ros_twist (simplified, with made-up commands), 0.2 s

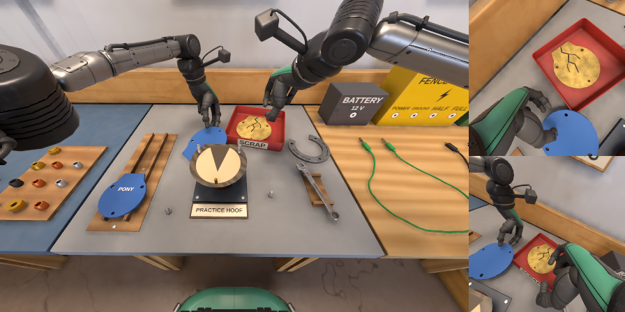R 538 -80 152, 0 27 -96, 100 -2 0, 21, tips 16 22 106, 17 72 108, 6 43 74, -10 40 67, -21 39 60. L 627 79 55, -57 -1 -82, -79 29 54, 39, tips 15 -20 124, 24 -74 125, 6 -74 125, -10 -40 66, -22 -39 60. Base. Head 0 34. Camera 183 0 371, 68 0 -73, 0 -100 0

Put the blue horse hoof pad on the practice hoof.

right_twist: {linear: {x: 0.000, y: 0.000, z: 0.000}, angular: {x: 0.00, y: 0.00, z: 0.00}}
right_gripper: {position: 0.021}
right_thumb: {thumb_x: 0.000, thumb_y: 0.000, thumb_z: 0.000}
right_index: {index_x: 0.000, index_y: 0.000, index_z: 0.000}
right_middle: {middle_x: 0.000, middle_y: 0.000, middle_z: 0.000}
right_ring: {ring_x: 0.000, ring_y: 0.000, ring_z: 0.000}
right_little: {little_x: 0.000, little_y: 0.000, little_z: 0.000}
left_twist: {linear: {x: -0.030, y: -0.002, z: -0.042}, angular: {x: 0.00, y: -0.04, z: -0.01}}
left_gripper: {position: 0.039}
left_thumb: {thumb_x: 0.000, thumb_y: 0.000, thumb_z: 0.000}
left_index: {index_x: 0.000, index_y: 0.000, index_z: 0.000}
left_middle: {middle_x: 0.000, middle_y: 0.000, middle_z: 0.000}
left_ring: {ring_x: 0.000, ring_y: 0.000, ring_z: 0.000}
left_little: {little_x: 0.000, little_y: 0.000, little_z: 0.000}
cmd_vel: {linear: {x: 0.000, y: 0.000}, angular: {z: 0.00}}
head: {pan: 0.00, tilt: 0.00}
